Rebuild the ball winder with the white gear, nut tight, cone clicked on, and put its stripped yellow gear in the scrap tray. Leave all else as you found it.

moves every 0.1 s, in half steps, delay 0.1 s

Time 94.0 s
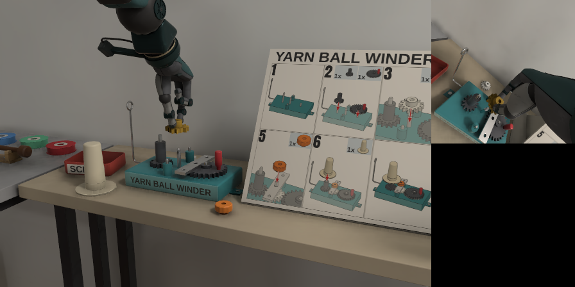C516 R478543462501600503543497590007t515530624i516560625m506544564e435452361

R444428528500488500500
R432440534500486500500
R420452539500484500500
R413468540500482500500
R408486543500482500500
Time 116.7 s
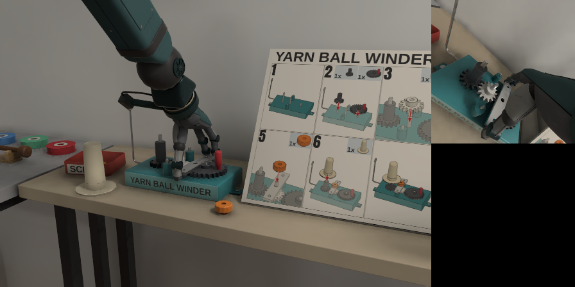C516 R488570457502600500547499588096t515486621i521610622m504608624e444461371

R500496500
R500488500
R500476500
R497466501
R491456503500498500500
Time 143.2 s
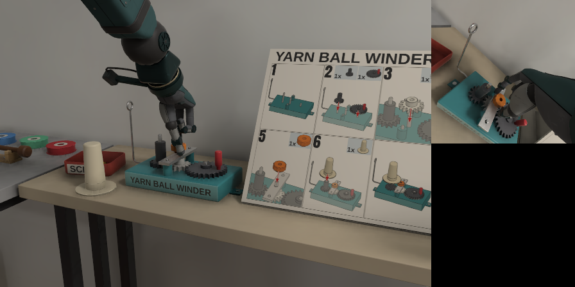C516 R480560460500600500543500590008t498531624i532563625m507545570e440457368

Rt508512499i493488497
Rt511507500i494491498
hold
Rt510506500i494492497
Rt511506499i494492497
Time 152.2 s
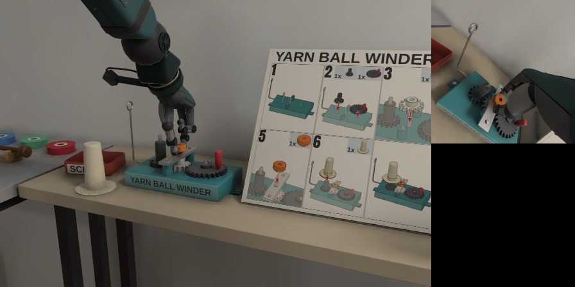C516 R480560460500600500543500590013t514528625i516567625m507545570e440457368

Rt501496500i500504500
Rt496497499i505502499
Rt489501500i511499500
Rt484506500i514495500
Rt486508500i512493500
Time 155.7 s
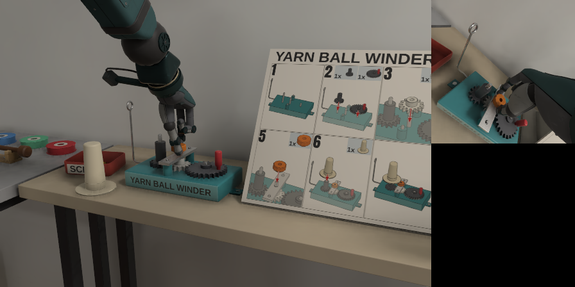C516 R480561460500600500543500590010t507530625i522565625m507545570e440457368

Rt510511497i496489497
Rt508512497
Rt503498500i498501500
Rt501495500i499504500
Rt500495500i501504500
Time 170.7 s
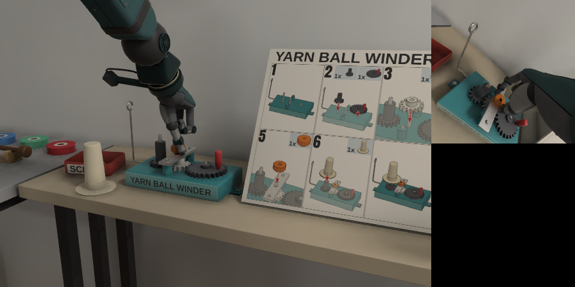C516 R480561460500600500543500590002t500536624i530561625m507545570e440457369

Rt510506499i494492497
Rt511506498i494492496
Rt512507498i493492496
Rt512508497i493491496
Rt512509497i493491497
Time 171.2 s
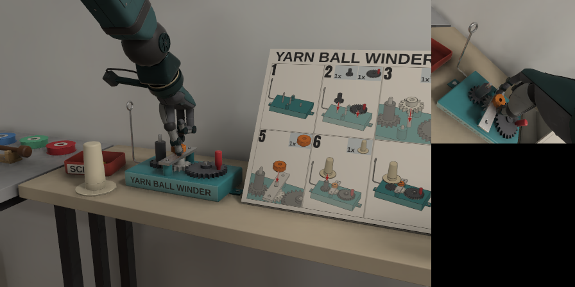C516 R480561460500600500543500590009t506531624i524565625m507545570e440457369

Ri494490497
Rt509512497
Rt503499500i497501500
Rt501496500i499504500
Rt500496500i500504500
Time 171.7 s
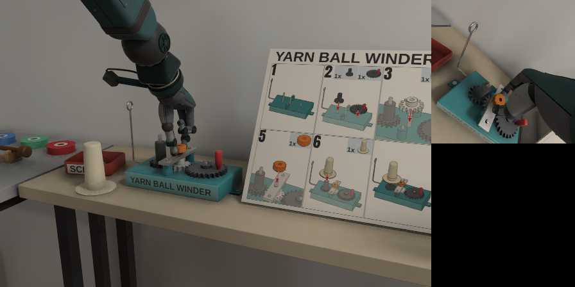C516 R480561460500600500543500590014t514527625i515568625m507545570e440457369

Rt496498500i505503500
Rt489501500i511499500
Rt485506500i515494500
Rt487508500i513492500
Rt495509499i505492499
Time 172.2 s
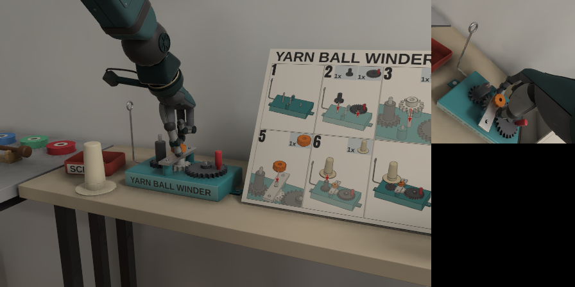C516 R480561460500600500543500590014t501527625i529567625m507545570e440457368

Rt503511499i497490498
Rt509512499i493488497
Rt510507500i494491498
Rt510506500
Ri494492497
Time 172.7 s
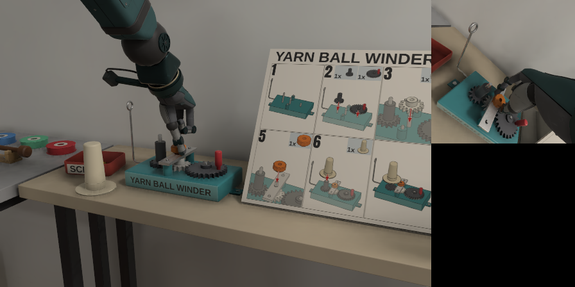C516 R480561460500600500543500590003t501535625i529561625m507545570e440457369

Rt510506499i493492497
Rt511507498i493492497
Rt512507497i493491496
Rt512509497i494490496
Rt511510496i494490496
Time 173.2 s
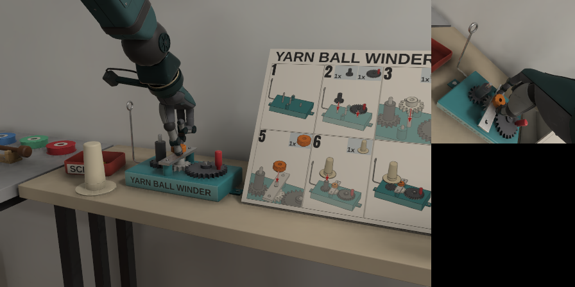C516 R480561460500600500543500590010t507530625i522565626m507545570e440457368

Rt510511497i496489497
Rt504499500i496500500
R500502500t502497500i499503500
Rt501496500i500504500
Rt498497500i503503500
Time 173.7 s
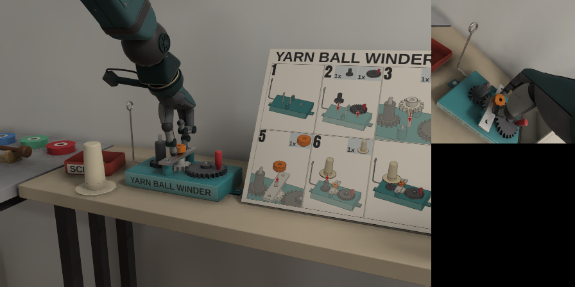C516 R480561460500600500543500590017t515525625i515569625m507545570e440457369

Rt491500500i508501500
Rt485504500i513496500
Rt485508500i514493500
Rt491508499i508492499
Rt501510499i501491498
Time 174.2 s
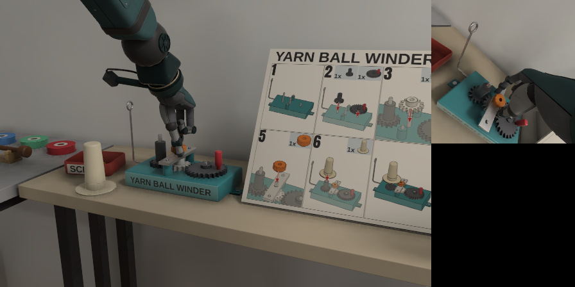C516 R480561460500600500543500590011t498529625i531566626m507545570e440457369

Rt508511499i495489498
Rt509511499i493488497
Rt510506500i494491498
Ri494492497
Rt511506499i494492497
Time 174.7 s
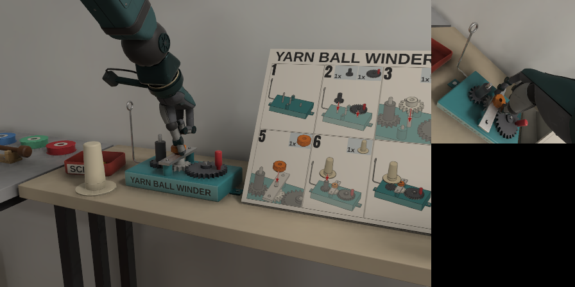C516 R480561460500600500543500590004t501534625i529561625m507545570e440457369

Rt511507498i493492496
Rt512507497i493492496
Rt512508497i493491496
Rt511510497i494490497
Rt510511497i496489497
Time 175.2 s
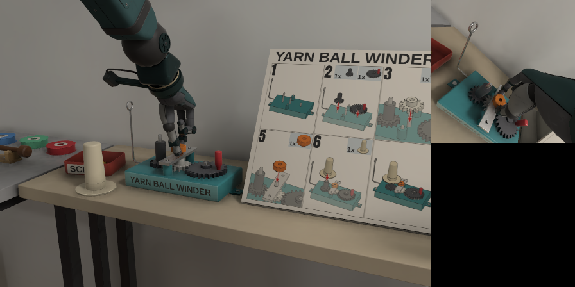C516 R480561460500600500543500590011t509529624i520566625m507545570e440457369

Ri498489497
Rt503498500i498501500
Rt501495500i499504500
Rt500496500i501505500
Rt494498500i506502500
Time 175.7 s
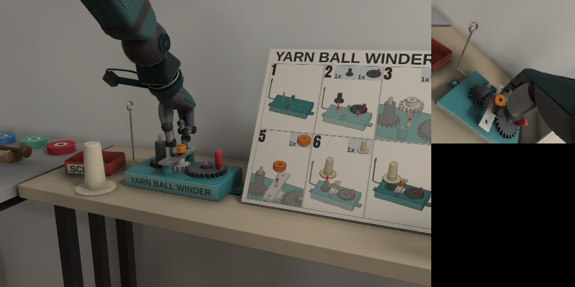C516 R480561460500600500543500590017t515525625i515569625m507545570e440457369

Rt488502500i512498500
Rt484507500i514494500
Rt488509500i511492500
Rt497509499i504492499
Rt506511499i497490498
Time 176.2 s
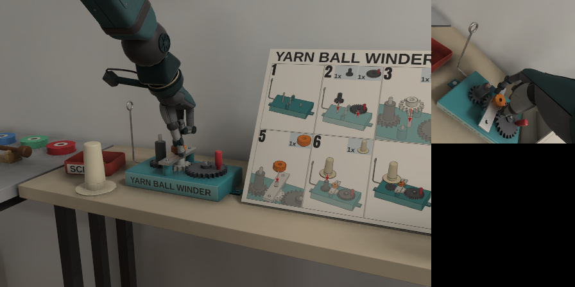C516 R480561460500600500543500590009t497530625i532564625m507545570e440457369

Rt509512499i493488497
Rt510507500i494491498
Ri494491498
Rt510506499i494492497
Rt511506498i494492496
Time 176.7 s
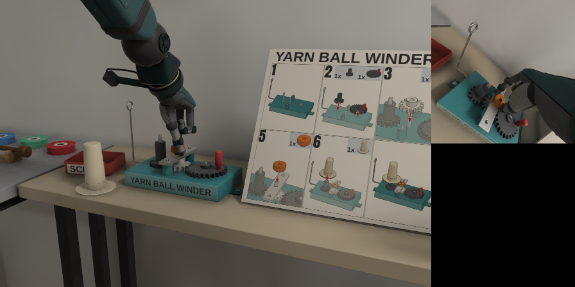C516 R480561460500600500543500590004t501534625i529562626m507545570e440457369

Rt512507497i493491496
Rt512508497i493491496
Rt511509497i493491497
Rt511511497i495490497
Ri496489497
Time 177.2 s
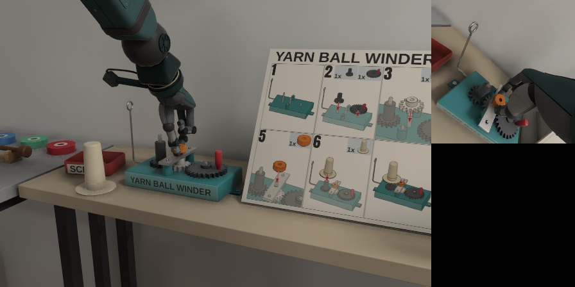C516 R480561460500600500543500590012t510529625i519566625m507545570e440458369

Rt503499500i497501500
Rt502496500i499504500
Rt501496500i500505500
Rt497497500i504503500
Rt490500500i510499500
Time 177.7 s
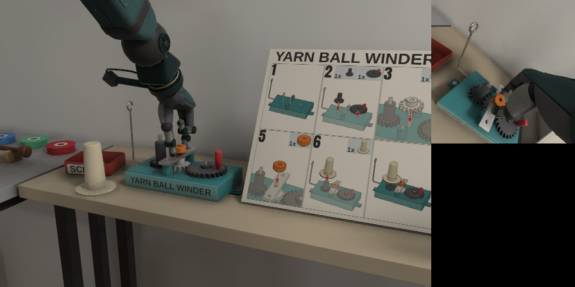C516 R480561460500600500543500590018t515525625i515571625m507545570e440457369

Rt485505500i514495500
Rt485508500i513492500
Rt493509499i507492499
Rt502510499i499491498
Rt509512499i494489497
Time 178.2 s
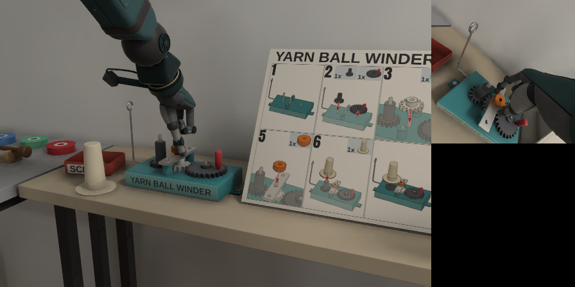C516 R480561460500600500543500590006t498532624i532562625m507545570e440457369

Rt509511499i493489497
Rt509506500i494491498
Rt510506500i494492498
Rt511506499i494492497
Rt512506498i494492496
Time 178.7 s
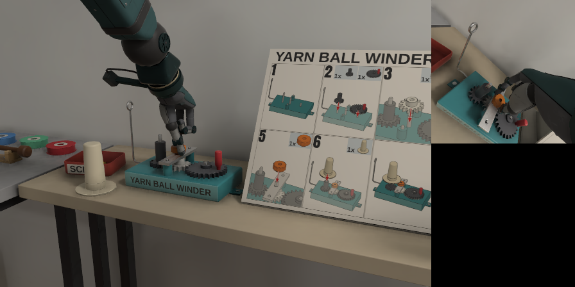C516 R480561460500600500543500590005t502534625i527563626m507545570e440457369

Rt512507497i493491496
Rt512508497i493491496
Rt512510497i494490497
Ri496489497
Rt508512497
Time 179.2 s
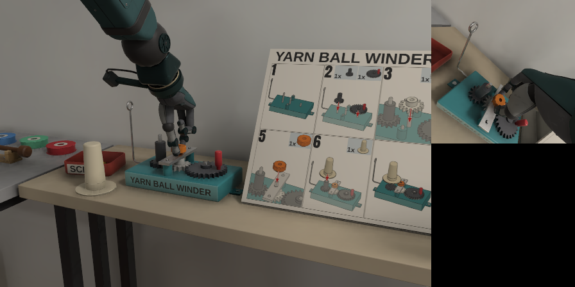C516 R480561460500600500543500590012t512529625i518567625m507545570e440457369

Rt502498500i498502500
R500502500t501495500i499505500
Rt499496500i501504500
Rt493498500i507501500
Rt487503500i513497500
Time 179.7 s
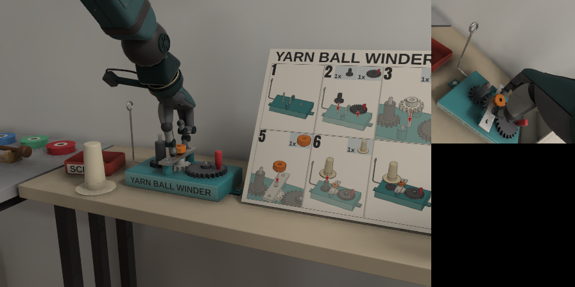C516 R480561460500600500543500590018t514524625i516571625m507545570e440457369

Rt485507500i515493500
Rt490509500i510492500
Rt498510499i502491499
Rt506511499i495489498
Rt509512499i493488497
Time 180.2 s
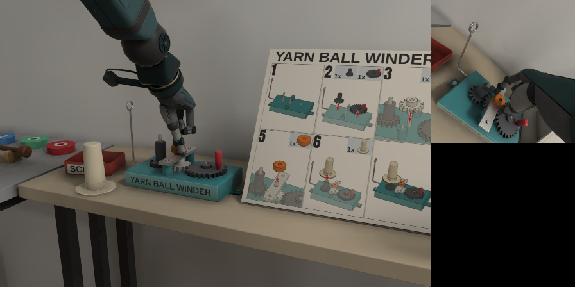C516 R480561460500600500543500590004t499534624i531561625m507545570e440457369

Rt510506500i494491498
Ri494492497
Rt510506499
Rt511506498i493492496
Rt512507497i493492496
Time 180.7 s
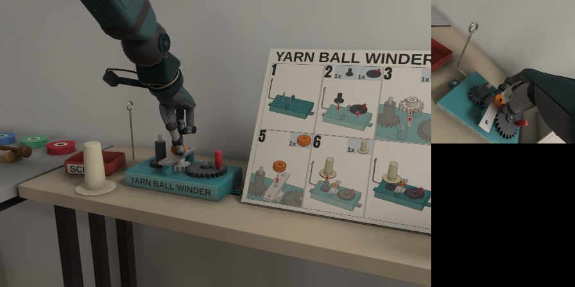C516 R480561460500600500543500590006t503533625i526563626m507545570e440457369

Rt513508497i493491496
Rt512509497i494490496
Rt511510497i495489497
hold
Rt503499500i498501500
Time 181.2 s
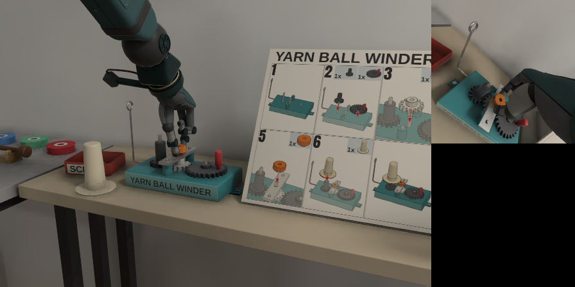C516 R480561460500600500543500590012t514528624i516567625m507545570e440458369

Rt501496500i499504500
Rt500495500i500504500
Rt496497500i505502500
Rt489501500i511499500
Rt485506500i515494500
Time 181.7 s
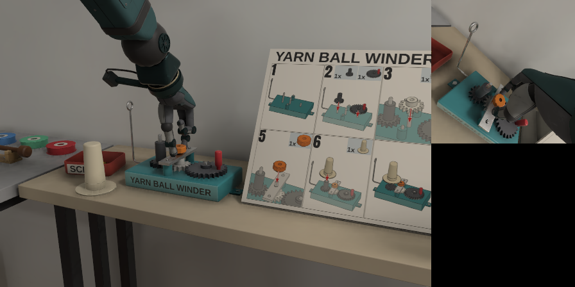C516 R480561460500600500543500590019t509524625i521570625m507545570e440457369

Rt486508500i512493500
Rt495509499i505492499
Rt504511499i498490498
Rt509512499i493488497
Rt510507500
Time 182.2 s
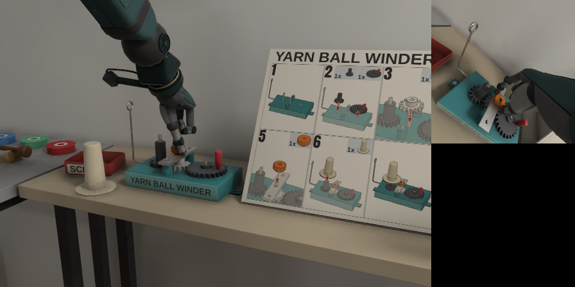C516 R480561460500600500543500590003t500535624i531561625m507545570e440457369

Rt510506500
Ri494492497
Rt511506499i494492497
Rt512507498i493492497
Rt512508497i493491496
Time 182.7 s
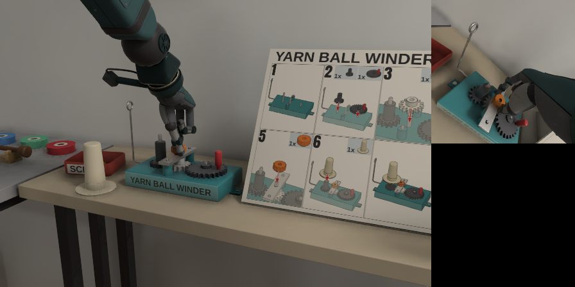C516 R480561460500600500543500590007t503533625i526563626m507545570e440457369

Rt512509497i493491496
Rt512510497i494490496
Rt512511497i496489497
Rt507499500i497501500
Rt505496500i498503500
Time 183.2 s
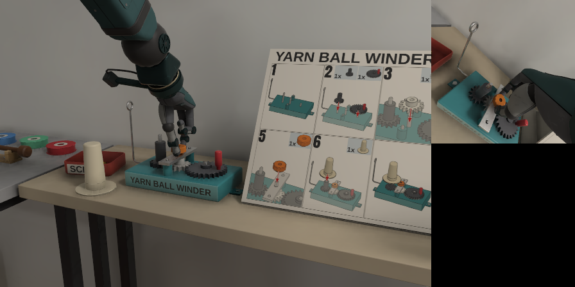C516 R480561460500600500543500590012t510529624i516566625m507545570e440458369

Rt505495500i499505500
Rt500497500i502503500
Rt492500500i508500500
Rt486504500i514496500
Rt485508500i514493500
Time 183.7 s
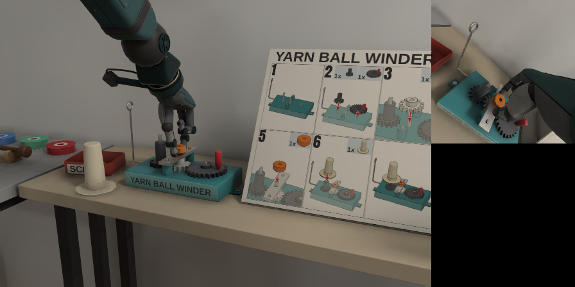C516 R480561460500600500543500590017t506525624i523570625m507545570e440457369

Rt491508500i509492500
Rt500510500i501491499
Rt508512499i495489497
R500504500t510512499i493488497
Rt510506500i494491498
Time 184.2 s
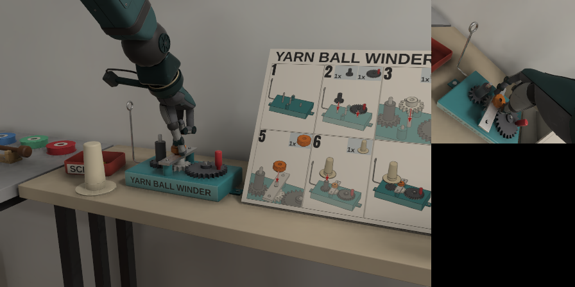C516 R480561460500600500543500590002t500536624i531561625m507545570e440457369

Rt510505499i494492497
Rt511505499i493492497
Rt512506498i493492496
Rt514506498i493492496
Rt515507498i493492496
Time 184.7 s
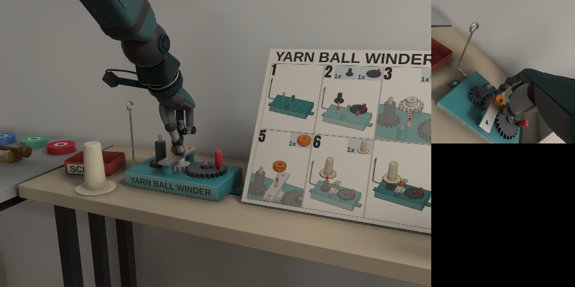C516 R480561461500600500543500590005t501533623i525563625m507545570e440458369

Rt516508498i494491497
Ri495491497
Rt515509498
Rt511496501i497503500
Rt511493501i498506500
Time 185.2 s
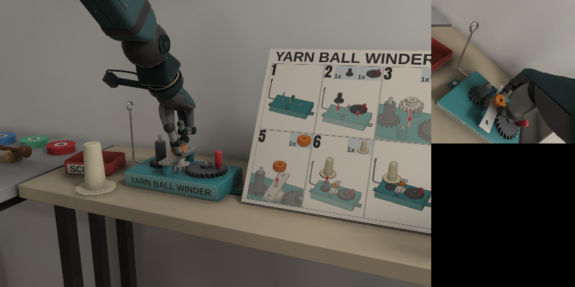C516 R480561461500600500543500590010t504531623i517566625m507545570e440458369

Rt509494501i500505500
Rt497498500i505502500
Rt488502500i512498500
Rt484506500i514494500
Rt488508500i511492500
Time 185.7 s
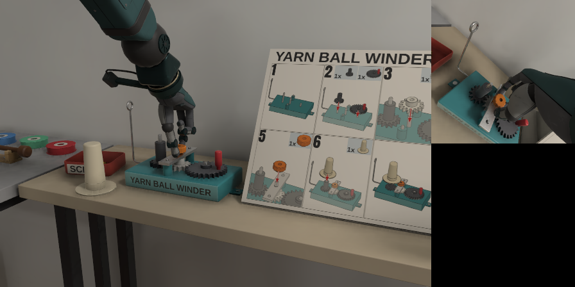C516 R480561460500600500543500590015t503526624i527569625m507545570e440458369

Rt497509500i504491500
Rt505511499i497489498
Rt509512499i493488497
Rt510507500i494491498
hold
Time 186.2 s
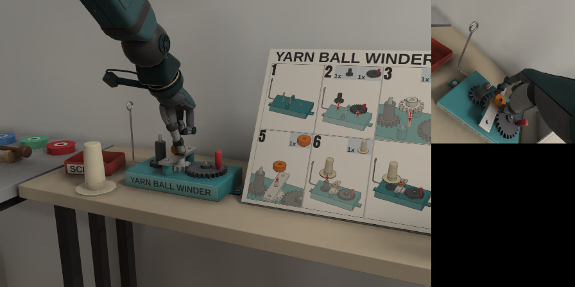C516 R480561460500600500543500590002t500535624i530561625m507545570e440458369

Rt510506499i494492497
Rt511506498i493492496
Rt513506498i493493496
Rt514507498i493492496
Rt515507498i493492497
Rt516508498i494491497
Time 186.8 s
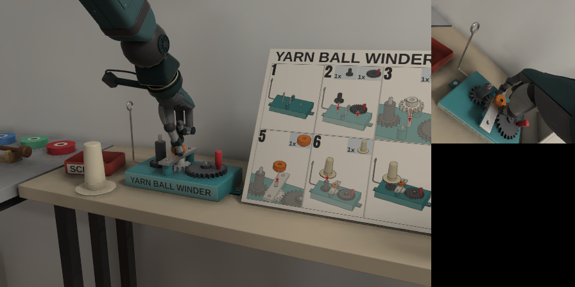C516 R480561461500600500543500590006t501533623i523564625m507545570e440458369

Rt516509498i495490497
Rt512508498i498491497
Rt511502500i499497499
Rt510495501i499504500
Rt510493501i499506500
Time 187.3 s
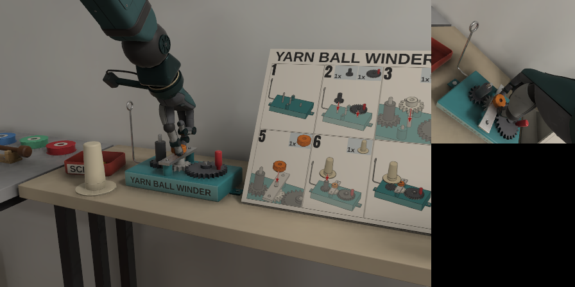C516 R480561460500600500543500590011t506529623i516566625m507545570e440458369

hold
hold
hold
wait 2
Ri500499500m500499504
Rt500499501
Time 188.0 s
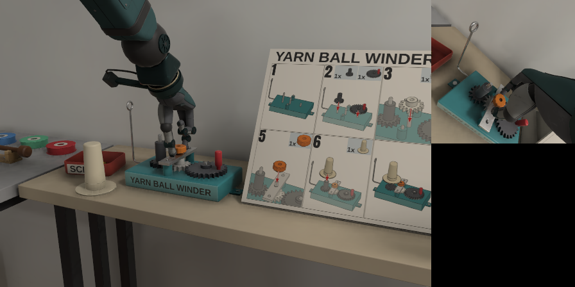C516 R480561460500600500543500590020t515523624i515572625m507545570e440458369

Rt500497501i500501501
Ri500502500
Ri500501500
R500504500
hold
R500504500
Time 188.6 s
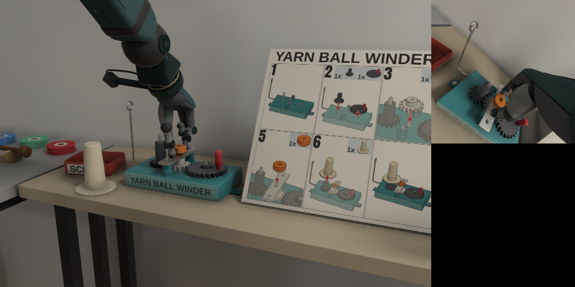C516 R480561460500600500543500590023t515521625i515573625m507544574e440458369

hold
R500504500
hold
hold
R500506500t501500499
hold
R500502500
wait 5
Rt500504500i500496500
Rt500504501
Ri500495500
Rt500503500i500495500
